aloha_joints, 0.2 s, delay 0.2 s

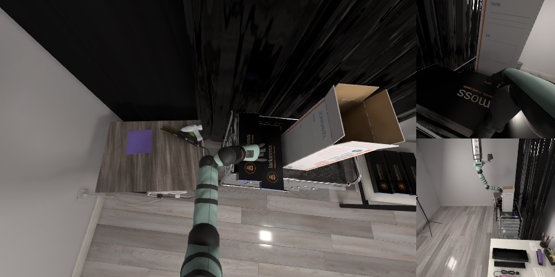R joints -3 16 72 62 -39 37, 535 -177 20, 45 -8 -89, 4 -99 11, 96, tips 12 -15 121, 27 115 120, 5 107 125, -16 109 121, -44 122 85. Torso joints 498. Base. Camera 256 6 798, 36 4 -93, 11 -99 0
[-0.048, 0.281, 1.257, 1.075, -0.685, 0.650, 1.00, 0.012, -0.015, 0.121, 0.027, 0.115, 0.120, 0.005, 0.107, 0.125, -0.016, 0.109, 0.121, -0.044, 0.122, 0.085, 0.498, 0.000, 0.000, 0.000]

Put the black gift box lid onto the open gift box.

[-0.043, 0.287, 1.187, 1.032, -0.657, 0.710, 1.00, 0.011, -0.001, 0.124, 0.028, 0.117, 0.119, 0.005, 0.099, 0.126, -0.015, 0.102, 0.123, -0.045, 0.123, 0.084, 0.498, 0.000, 0.000, 0.000]
